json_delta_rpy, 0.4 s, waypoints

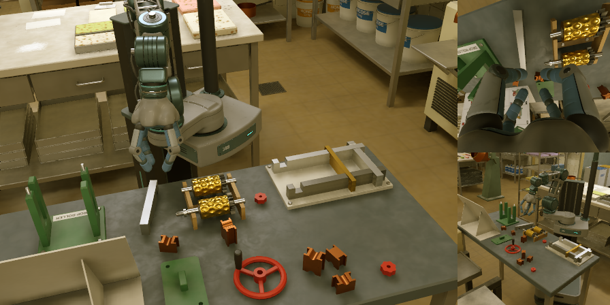R 261 -334 168, 17 -24 -96, 98 0 18, 41, tips 0 -30 158, 31 0 158, 0 30 157, -30 0 157. Base. Camera 1043 -877 817, -58 59 -56, 73 68 -5

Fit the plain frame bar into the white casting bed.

{"arm": {"position": {"x": -39.2, "y": -20.6, "z": -93.4}, "rotation": {"roll": 6.3, "pitch": 3.0, "yaw": -1.0}, "index": {"index_x": -0.1, "index_y": 0.0, "index_z": 0.0}, "middle": {"middle_x": 0.0, "middle_y": 0.4, "middle_z": 0.1}, "ring": {"ring_x": -0.1, "ring_y": 0.0, "ring_z": -0.1}}, "base": {"forward": -0.1, "left": 0.0, "turn_left": 0.0}}
